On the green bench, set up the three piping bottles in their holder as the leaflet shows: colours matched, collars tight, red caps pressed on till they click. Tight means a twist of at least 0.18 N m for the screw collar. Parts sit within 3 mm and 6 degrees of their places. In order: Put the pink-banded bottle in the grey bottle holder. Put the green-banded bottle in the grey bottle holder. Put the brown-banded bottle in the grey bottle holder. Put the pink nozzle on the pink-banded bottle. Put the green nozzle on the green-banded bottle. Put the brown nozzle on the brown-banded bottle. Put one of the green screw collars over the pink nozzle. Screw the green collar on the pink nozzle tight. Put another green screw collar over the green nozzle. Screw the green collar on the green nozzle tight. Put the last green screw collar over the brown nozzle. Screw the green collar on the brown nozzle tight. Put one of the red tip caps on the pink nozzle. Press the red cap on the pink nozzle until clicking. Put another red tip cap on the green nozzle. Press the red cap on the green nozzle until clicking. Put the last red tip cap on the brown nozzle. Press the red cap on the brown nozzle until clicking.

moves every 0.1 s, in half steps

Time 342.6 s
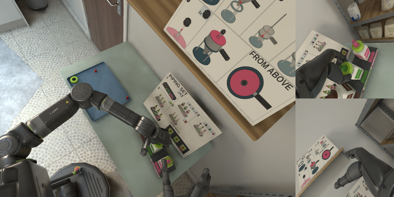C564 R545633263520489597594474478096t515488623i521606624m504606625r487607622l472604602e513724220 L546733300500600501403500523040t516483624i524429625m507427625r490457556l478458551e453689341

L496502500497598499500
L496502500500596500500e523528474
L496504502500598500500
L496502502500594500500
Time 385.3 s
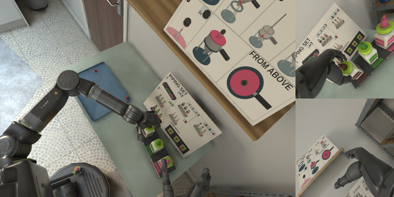C564 R545633263520489597594474478096t515488623i521606624m504606625r487607622l472604602e513724220 L534734323500600500405500469053t515488624i524419625m506419625r490460566l479460559e439682351

L499496498500386500500
L501496497501382502500e573484439
L501496497503380501500
L498498496503380501500e581496417
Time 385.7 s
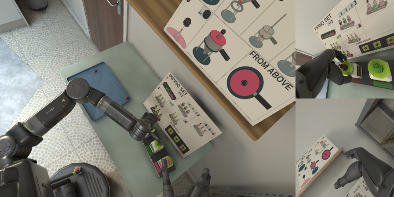C564 R545633263520489597594474478096t515488623i521606624m504606625r487607622l472604602e513724220 L535733323500600500453500412053t515488624i524419625m506419625r490460566l478461560e451679341

L498498496501380502500
L497498497501384502500
L496498495501400502500e562516413
L496500495501426502500
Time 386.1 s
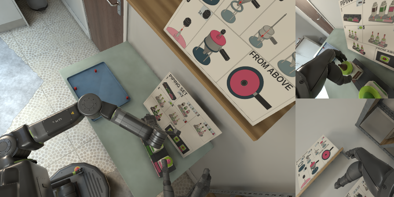C564 R545633263520489597594474478096t515488623i521606624m504606625r487607622l472604602e513724220 L535733323500600500522500403053t515488624i524419625m506419625r490460566l478461560e465681326

L497498497501460502500e524500456
L497500497498486501500
hold
L497498499500500500500
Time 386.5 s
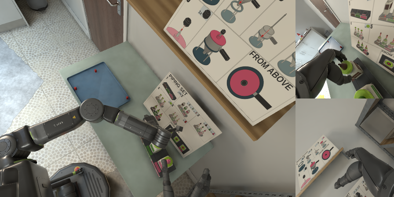C564 R545633263520489597594474478096t515488623i521606624m504606625r487607622l472604602e513724220 L535733322500600500533500406053t515488624i524419625m506419625r490460566l478461560e467681320

Lt500499500i500501500m501501500
L498498501t500495500i500505500m501505500
hold
Lt500495500i500505500m500505500
